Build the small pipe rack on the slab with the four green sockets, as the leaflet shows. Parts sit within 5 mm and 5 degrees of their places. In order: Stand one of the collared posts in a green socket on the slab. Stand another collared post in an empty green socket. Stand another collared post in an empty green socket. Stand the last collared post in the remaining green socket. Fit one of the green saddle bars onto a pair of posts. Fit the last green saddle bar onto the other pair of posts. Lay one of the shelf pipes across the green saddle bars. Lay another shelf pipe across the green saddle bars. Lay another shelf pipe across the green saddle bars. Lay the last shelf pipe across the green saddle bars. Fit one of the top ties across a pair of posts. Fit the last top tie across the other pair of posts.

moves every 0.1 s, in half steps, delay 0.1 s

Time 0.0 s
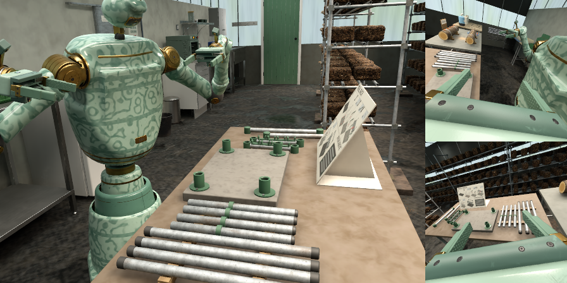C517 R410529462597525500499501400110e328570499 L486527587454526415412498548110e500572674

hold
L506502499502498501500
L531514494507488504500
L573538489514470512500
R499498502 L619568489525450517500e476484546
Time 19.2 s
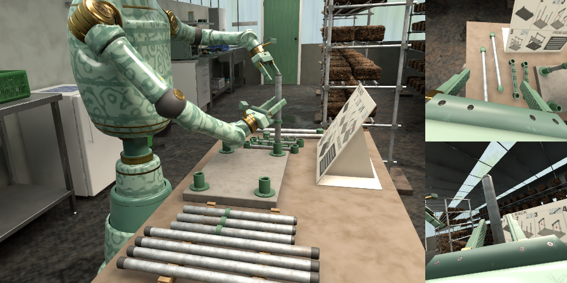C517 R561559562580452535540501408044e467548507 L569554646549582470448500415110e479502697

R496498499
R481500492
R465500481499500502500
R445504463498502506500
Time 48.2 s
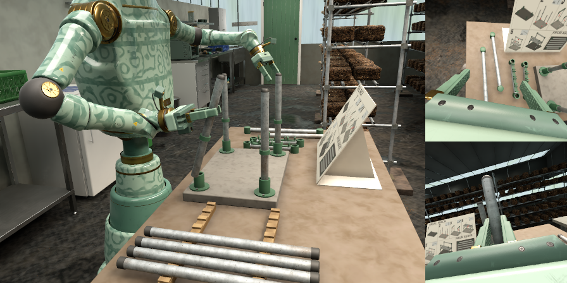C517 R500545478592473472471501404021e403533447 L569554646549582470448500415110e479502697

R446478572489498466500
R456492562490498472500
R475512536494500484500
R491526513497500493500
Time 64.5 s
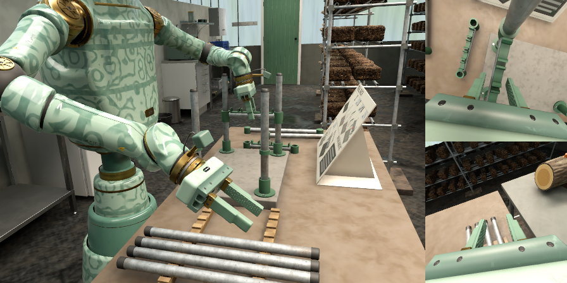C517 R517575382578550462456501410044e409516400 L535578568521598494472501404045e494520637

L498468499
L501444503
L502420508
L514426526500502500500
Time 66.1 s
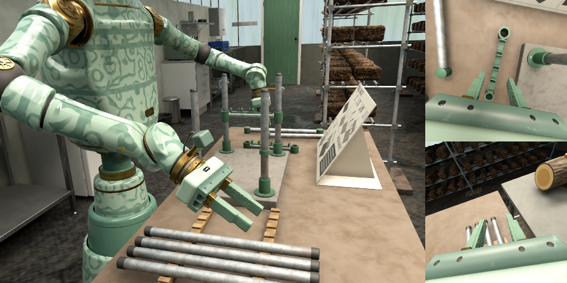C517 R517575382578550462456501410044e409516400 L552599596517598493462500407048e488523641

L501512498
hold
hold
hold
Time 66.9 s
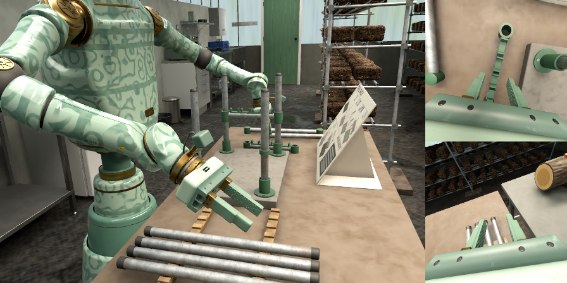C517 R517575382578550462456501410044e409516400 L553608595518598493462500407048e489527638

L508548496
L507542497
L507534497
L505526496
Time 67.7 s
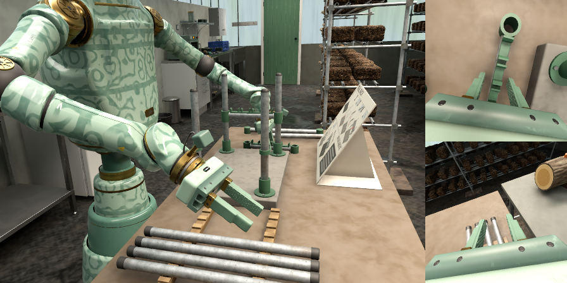C517 R517575382578550462456501410044e409516400 L555619594518598493462501407048e490532631

L500500500500500500460
L500500500500500500460
L499498502500500500490
L499498502500500500490
L500498500500500500490
hold
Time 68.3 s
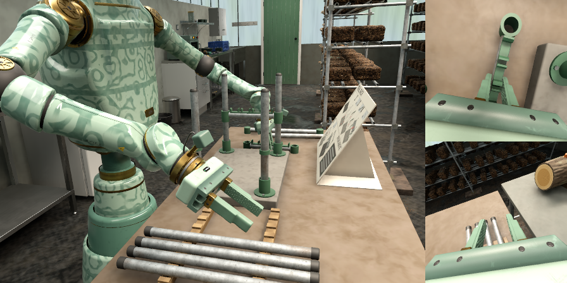C517 R517575382578550462456501410044e409516400 L555620594518598493462501407022e490533631

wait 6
L500496500
hold
hold
L497476501
L497452501
L500422500
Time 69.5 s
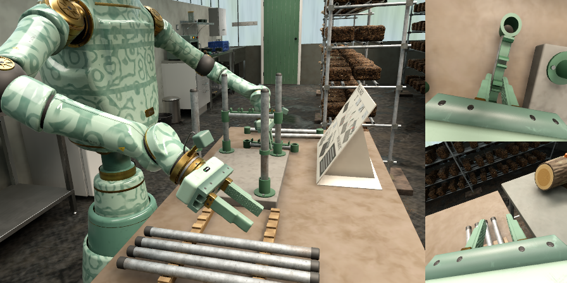C517 R517575382578550462456501410044e409516400 L555615594518598493462501407022e490530633

L500400500
L497386501
L497384501
L498382499
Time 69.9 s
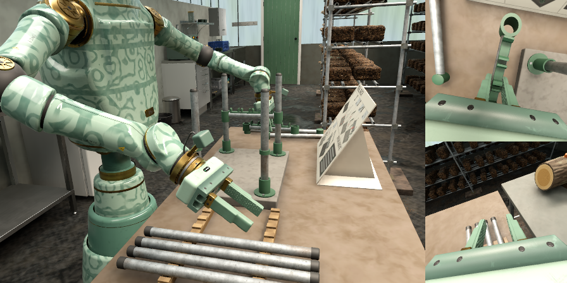C517 R517575382578550462456501410044e409516401 L555593594518598493462501407022e491520641

L498382499500498500500
L498384499
L500382500
L499380497499498502500
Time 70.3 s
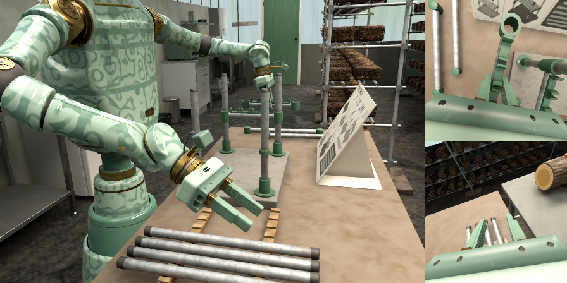C517 R517575382578550462456501410044e409516401 L555569594518598494463501407022e491509645

L496380495
L491384484500498500500
L486388474
L482394456500498500500
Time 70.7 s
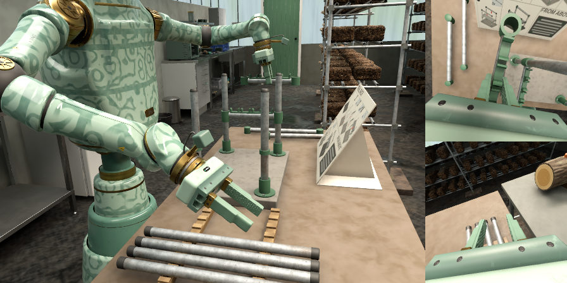C517 R517575382578550462456501410044e409516401 L554545591518598494465501406022e494501645

L474404442
L467420424500498500500
L463436412
L460456403500498500500
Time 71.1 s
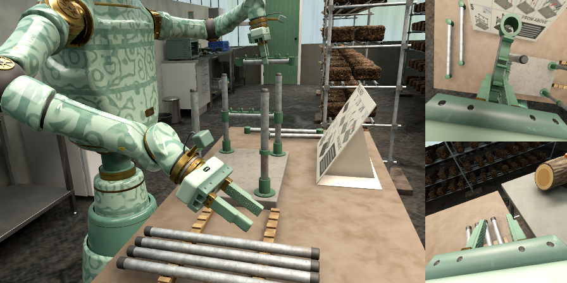C517 R517575382578550462456501410044e409516401 L548528576519598494467501406022e502495638

L456472398
L454486396499498502500e542488432
L453494395e538480429
L454498394500498500500e537482421
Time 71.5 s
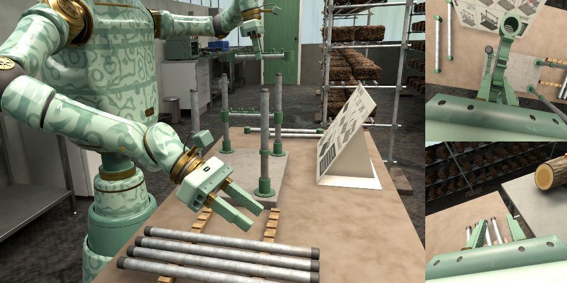C517 R517575382578550462456501410044e409516401 L539524554518598495468501405022e511492623

L454500394e534482414
L454500394e529486411
L454500396497498501500e522484411
L454500396e515480406
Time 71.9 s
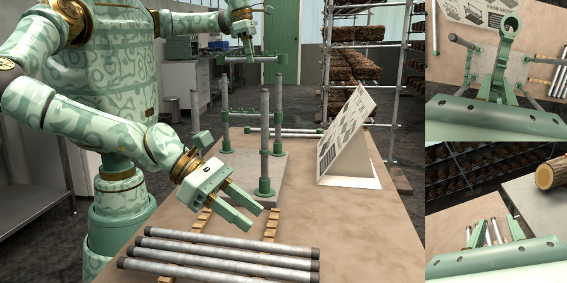C517 R517575382578550462456501410044e409516400 L529525531519598495470501405022e517488604

L454500396e509486397
L454502394500500500500e503492396
L455502392500498500500e495488393
L455500392e487484394
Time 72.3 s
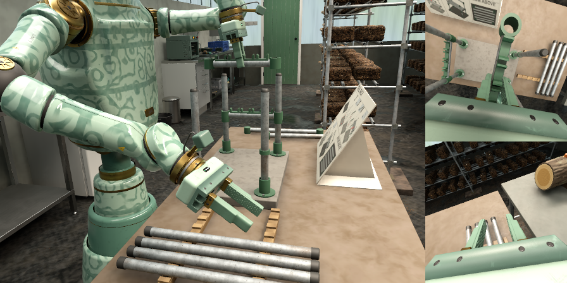C517 R517575382578550462456501410044e409516401 L520526509518598496471501404022e518485582

L454502396e480490397
L459510407497498501500
L466518422
L481526453
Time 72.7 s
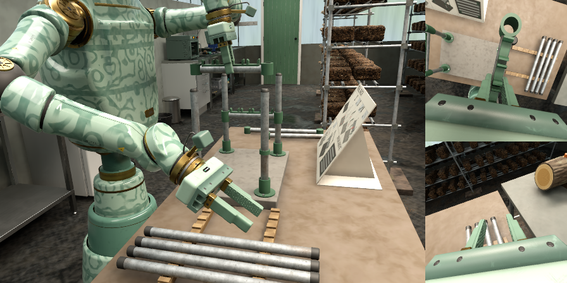C517 R517575382578550462456501410044e408516400 L511528489519598496472501404022e513485562

L494528484e495506489
L502518501e501500503
Le501498503
L499500502
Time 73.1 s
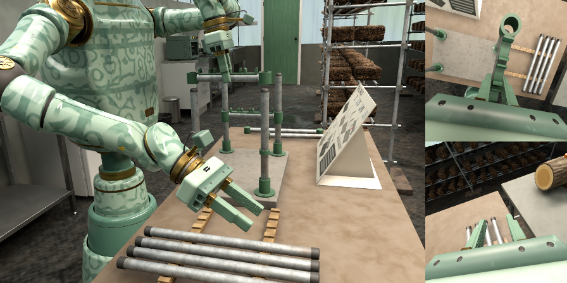C517 R517575382578550462456501410044e409516401 L511533487518598495472500404022e513486560

hold
hold
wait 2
L498498503
hold
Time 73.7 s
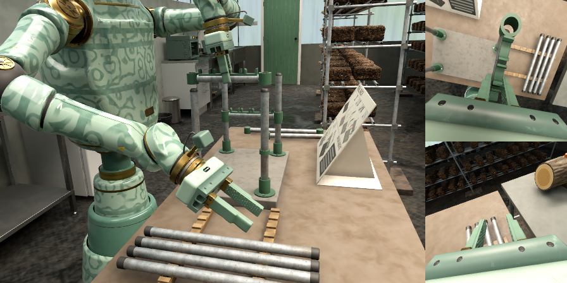C517 R517575382578550462456501410044e409516401 L511533487518598495472500404022e513486561

hold
L500496500
L500496500
L500502500
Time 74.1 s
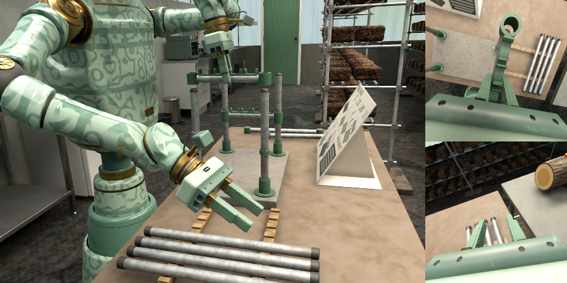C517 R517575382578550462456501410044e409516401 L511533487518598495472500404022e513486561

L499514502
L499524502
L499528502
L500538500
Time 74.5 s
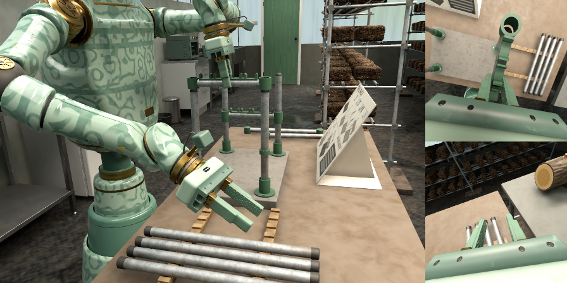C517 R517575382578550462456501410044e409516401 L511537487518598495472500404022e513489561

L500554500499500497500e501524503
L500574500e499532502
L500588500500500500500e496546502
L500596500e494550501
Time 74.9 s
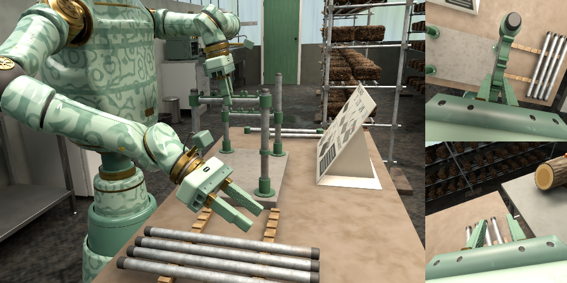C517 R517575382578550462456501410044e409516401 L511553487519598495472501404022e512497561

L499600502e493546500
L499592502e491546499
L499578502e489544498
L500558500e491534499
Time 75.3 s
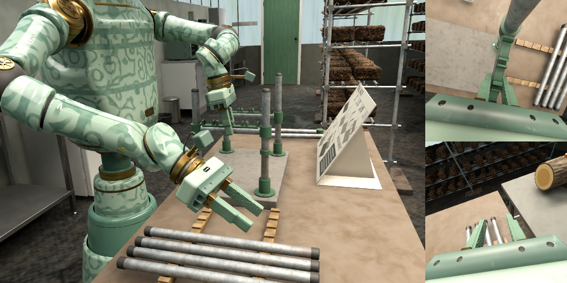C517 R517575382578550462456501410044e409516401 L511573487519598495472501404022e510507560

L500538500e494518498
L499520502e497506498
Le498500499
hold
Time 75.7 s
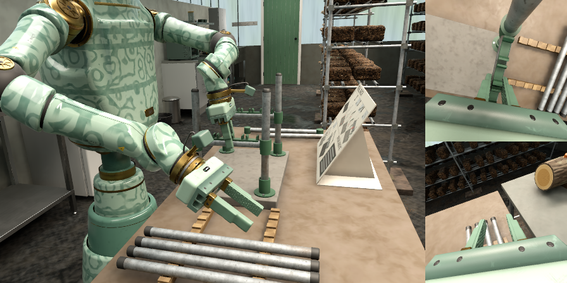C517 R517575382578550462456501410044e409516401 L511578487519598495472501404022e509509560

L500500500
hold
L500502500500500500523
hold
hold
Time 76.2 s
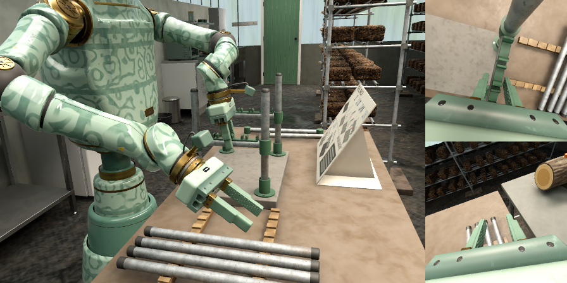C517 R517575382578550462456501410044e409516401 L511579487519598495472501404045e509509560

hold
R499498502503502499500 L499488502
R497500505507508497500 L499468502
R494502508513514495500 L501440503
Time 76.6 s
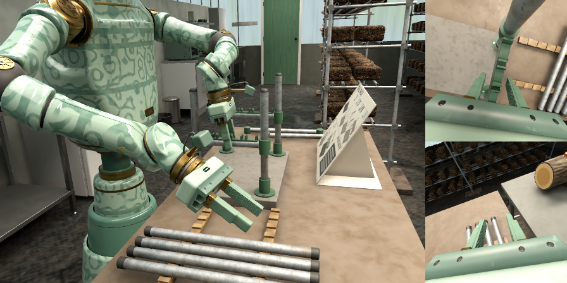C517 R517575382577550461454503412044e409516401 L511576487519598495472501404045e510508560

R494506513520520492500 L503416507
R493508514523524491500 L510408524499502497500
R493508517526526491500 L522410546498502496500
R493506517526528491497 L534418564498504496500
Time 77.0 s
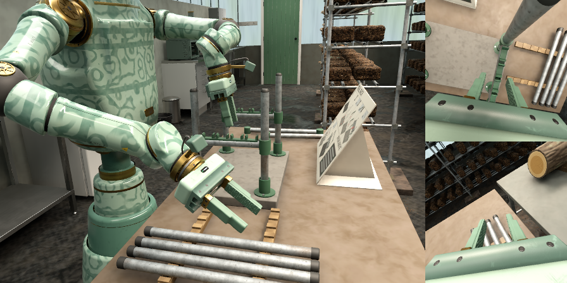C517 R515577385574552457441520422044e408519402 L513558492521598494471500404045e514496566

R493506517524528490500 L539422575497504493500
R492508516524526490500 L543430580497504493500
R493508514527526489500 L545434584497506493500
R492508516526528491500 L547440587498506492500
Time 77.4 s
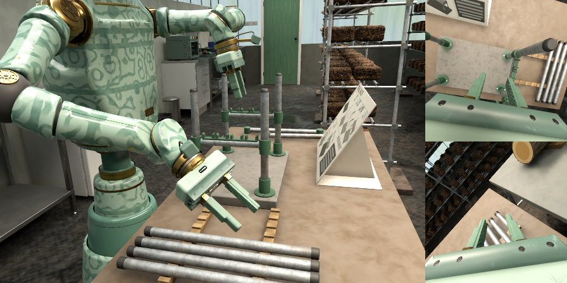C517 R514578388569555453429539441041e409522403 L522542508525596490467499405045e518486585

R493506517526528491500 L548450593498504492500
R492508516526526491500 L550460597497504493500
R492508516526526491500 L552468598497504493500
R493508517524526490500 L552478598499506494500
